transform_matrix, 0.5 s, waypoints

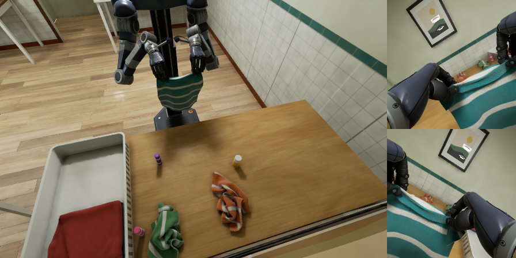R 462 -67 1161, 52 17 -84, 85 -1 52, 2, tips 14 36 125, 21 51 126, 3 56 127, -13 48 122, -27 49 109. L 462 89 1162, 51 -17 -84, -85 0 -52, 0, tips 23 -40 124, 22 -57 127, 6 -47 125, -13 -47 122, -28 -49 109. Base. Camera 1239 -121 1733, -58 15 -80, 26 97 -1
right matrix: -0.080 0.852 0.517 0.462 0.986 -0.008 0.165 -0.067 0.145 0.523 -0.840 1.161; gripper: 0.002; thumb: 0.014 0.036 0.125; index: 0.021 0.051 0.126; middle: 0.003 0.056 0.127; ring: -0.013 0.048 0.122; little: -0.027 0.049 0.109
left matrix: -0.091 -0.853 0.514 0.462 -0.985 0.001 -0.172 0.089 0.146 -0.522 -0.840 1.162; gripper: 0.000; thumb: 0.023 -0.040 0.124; index: 0.022 -0.057 0.127; middle: 0.006 -0.047 0.125; ring: -0.013 -0.047 0.122; little: -0.028 -0.049 0.109
base: 0.000 0.000 0.000

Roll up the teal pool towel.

right matrix: -0.081 0.851 0.519 0.457 0.986 -0.007 0.165 -0.066 0.144 0.526 -0.838 1.163; gripper: 0.000; thumb: 0.019 0.069 0.109; index: 0.019 0.031 0.116; middle: 0.005 0.044 0.121
left matrix: -0.091 -0.852 0.516 0.458 -0.985 0.001 -0.172 0.089 0.146 -0.524 -0.839 1.164; thumb: 0.020 -0.068 0.110; index: 0.019 -0.034 0.118; middle: 0.005 -0.039 0.120
